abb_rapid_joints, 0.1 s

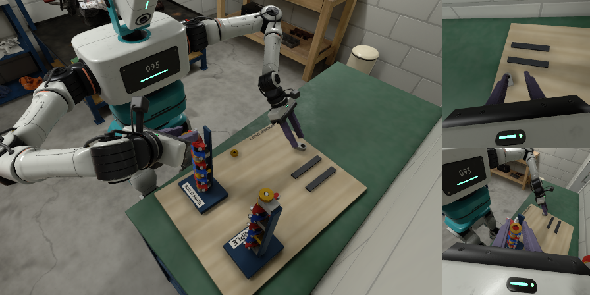R joints 99 40 -76 76 -34 93 -68, 439 -82 362, -37 73 -57, 89 45 0, 33. L joints 102 72 -120 122 -135 61 80, 516 364 85, 60 15 -79, 25 -97 1, 46. Torso joints 380. Base. Camera 832 -311 835, -49 43 -76, 65 76 1
T_ROB_R: MoveAbsJ [98.6,40.0,-76.4,75.9,-34.2,93.2,-67.9], vmax, fine, tool0;
T_ROB_R: g_MoveTo 32.7;
T_ROB_L: MoveAbsJ [102.5,72.1,-119.6,121.8,-135.4,60.6,80.4], vmax, fine, tool0;
T_ROB_L: g_MoveTo 45.6;
Set_torso [380.1];
Set_base [0.0,0.0,0.0];

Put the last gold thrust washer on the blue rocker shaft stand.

T_ROB_R: MoveAbsJ [98.5,40.1,-76.4,76.1,-34.2,93.0,-67.9], vmax, fine, tool0;
T_ROB_R: g_MoveTo 0.5;
T_ROB_L: MoveAbsJ [97.6,69.9,-119.5,119.1,-144.0,64.0,92.4], vmax, fine, tool0;
Set_base [-0.2,0.0,0.0];
